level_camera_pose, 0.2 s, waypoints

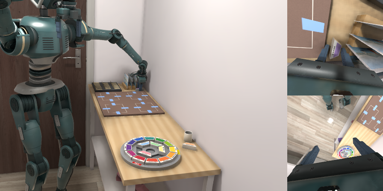R -342 180 1380, 0 100 0, 55 0 83, 110. L 11 658 2142, -8 96 27, -27 -28 92, 40. Base. Camera 683, 2 32 95, 100 -7 0
R414545595500600500555500583110 L503664786492596527473472592040 B500500500

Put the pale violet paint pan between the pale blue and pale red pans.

L503664786492596527473472592023
